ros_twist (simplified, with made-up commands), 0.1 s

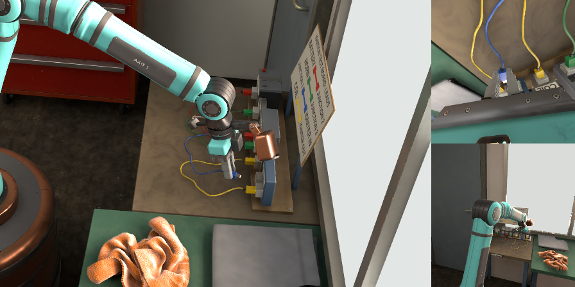R 804 -170 65, 26 -8 -96, 28 96 0, 15. Camera 673 -1550 1312, 5 77 -64, 99 2 10

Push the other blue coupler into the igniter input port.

twist: {linear: {x: 0.057, y: -0.001, z: -0.022}, angular: {x: 0.01, y: -0.01, z: 0.55}}
gripper: {position: 0.000}
